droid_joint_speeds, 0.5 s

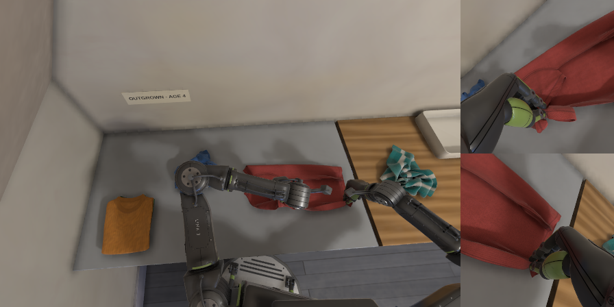R joints 104 54 -102 109 83 -72 45, 465 -223 50, -30 -6 -95, 94 18 -30, 0, tips 14 40 125, 21 51 126, 4 50 125, -13 47 122, -28 49 109. L joints 110 25 -95 116 86 -93 110, 398 48 108, -22 -8 -97, -91 -34 24, 0, tips 15 -38 125, 22 -50 126, 3 -49 126, -13 -47 122, -27 -49 109. Torso joints 263. Base. Camera 121 188 920, 45 10 -89, 22 -98 0

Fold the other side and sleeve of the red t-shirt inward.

[-0.04, -0.20, 0.01, -0.33, 0.20, -0.14, -0.18, 1.00, 0.000, 0.000, 0.000, 0.000, 0.000, 0.000, 0.000, 0.000, 0.000, 0.000, 0.000, 0.000, 0.000, 0.000, 0.000, -0.16, 0.05, -0.02, -0.34, -0.01, 0.14, -0.48, 1.00, 0.000, 0.000, 0.000, 0.000, 0.000, 0.000, 0.000, 0.000, 0.000, 0.000, 0.000, 0.000, 0.000, 0.000, 0.000, 0.000, 0.000, 0.000, 0.000]
